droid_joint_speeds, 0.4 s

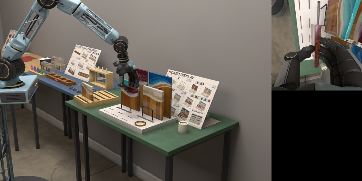R joints 22 31 18 101 3 40 -44, 760 -54 220, 17 17 -97, 80 54 24, 10, tips 0 -18 175, 30 14 178, 0 15 178, -30 15 178. Torso joints 528. Base. Camera 595 -2060 812, 10 95 -29, 99 -10 0

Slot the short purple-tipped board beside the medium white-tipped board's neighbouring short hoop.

[0.02, 0.33, -0.05, -0.48, -0.06, 0.17, -0.08, 1.00, 0.000, 0.000, 0.000, 0.000, 0.000, 0.000, 0.000, 0.000, 0.000, 0.000, 0.000, 0.000, 0.000, 0.000, 0.000, 0.000]
